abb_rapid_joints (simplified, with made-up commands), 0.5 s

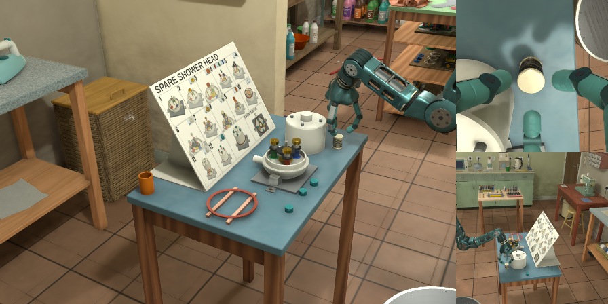R joints 26 10 106 -21 -82 -150, 426 -212 70, 0 0 -100, -50 87 0, 43, tips 0 -30 153, 26 15 152, -26 15 153. Torso joints 730. Base. Camera 480 1232 766, 18 -86 -48, -98 -19 -2
MoveAbsJ [25.9,10.5,106.0,-21.5,-82.4,-149.7], v10, fine, tool0;
g_MoveTo 43.1;
Set_thumb [0.0,-29.9,152.6];
Set_index [25.8,14.9,152.2];
Set_middle [-25.8,14.9,152.5];
Set_torso [730.5];
Set_base [0.0,0.0,0.0];

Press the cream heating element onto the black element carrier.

MoveAbsJ [25.8,9.7,103.8,-21.7,-79.5,-148.5], v30, fine, tool0;
g_MoveTo 43.2;
Set_index [26.0,14.7,152.1];
Set_middle [-26.0,14.7,152.5];
